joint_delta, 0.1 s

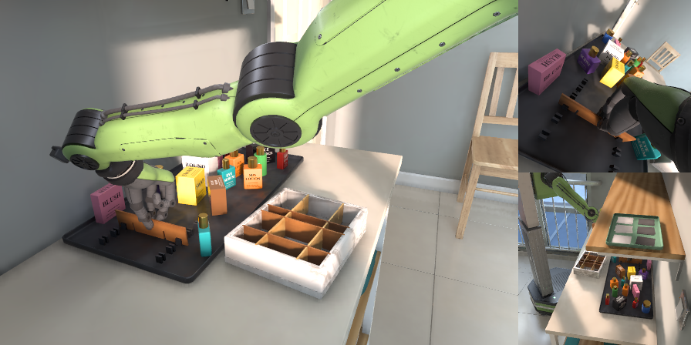R joints 30 43 37 -85 103, 379 -658 821, 0 -1 -100, -66 -75 1, 0, tips 15 38 124, 23 51 126, 6 52 125, -10 40 61. Torso joints 752. Base. Camera 352 -19 1189, -25 -88 -41, -96 28 -1

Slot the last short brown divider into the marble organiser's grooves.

R497504522476495500t501512496i499497498m500498499r500501497 B500500500
